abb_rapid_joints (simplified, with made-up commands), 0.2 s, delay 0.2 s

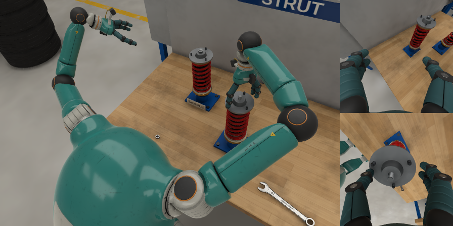R joints 131 59 -81 88 -67 101 -97, 518 -136 311, -8 -4 -100, 91 -41 -6, 102, tips 0 -60 149, 12 59 149, -12 59 149. L joints 41 76 37 96 -84 91 -108, 524 443 383, 65 -45 -61, -58 -82 -1, 118, tips 0 68 145, 12 -67 146, -12 -67 147. Torso joints 382. Base. Camera -118 -428 1076, 43 47 -77, 63 -76 -12
T_ROB_R: MoveAbsJ [130.9,58.8,-80.8,87.9,-67.4,100.5,-97.0], v10, fine, tool0;
T_ROB_R: g_MoveTo 102.3;
T_ROB_R: Set_thumb [0.0,-60.2,148.9];
T_ROB_R: Set_index [11.5,59.3,149.2];
T_ROB_R: Set_middle [-11.5,59.1,149.4];
T_ROB_L: MoveAbsJ [41.0,76.1,36.9,96.2,-84.0,91.2,-108.1], v10, fine, tool0;
T_ROB_L: g_MoveTo 118.1;
T_ROB_L: Set_thumb [0.0,67.9,145.0];
T_ROB_L: Set_index [11.5,-67.4,146.4];
T_ROB_L: Set_middle [-11.5,-67.4,146.5];
Set_torso [381.6];
Set_base [0.0,0.0,0.0];

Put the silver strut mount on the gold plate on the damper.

T_ROB_R: MoveAbsJ [130.8,58.7,-80.9,88.1,-67.5,100.4,-96.9], v10, fine, tool0;
T_ROB_R: g_MoveTo 126.1;
T_ROB_R: Set_thumb [0.0,-76.3,145.2];
T_ROB_R: Set_index [11.5,74.0,146.8];
T_ROB_R: Set_middle [-11.5,73.9,146.4];
T_ROB_L: g_MoveTo 117.9;
T_ROB_L: Set_thumb [0.0,67.8,145.1];
T_ROB_L: Set_index [11.5,-67.3,146.4];
T_ROB_L: Set_middle [-11.5,-67.3,146.6];
